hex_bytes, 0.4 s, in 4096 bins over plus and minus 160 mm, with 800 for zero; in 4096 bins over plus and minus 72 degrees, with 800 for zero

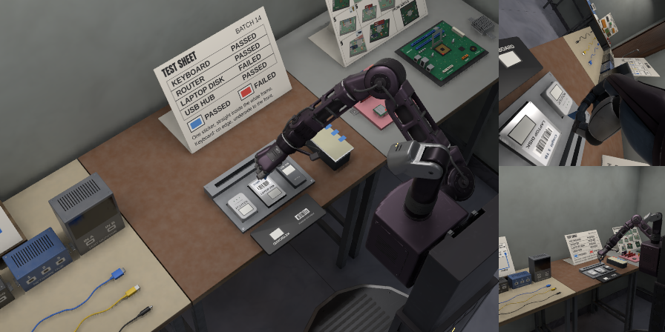R 13 1520 1022, -27 96 9, -75 -15 -65, 0, tips 14 33 90, 16 41 91, 5 38 53, -8 36 47, -18 35 43. Base. Camera 2430, -2 82 57, 100 2 0

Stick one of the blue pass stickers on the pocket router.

8D08919BF88492A821FFF800800800800800800800800800800800800800800800800800800
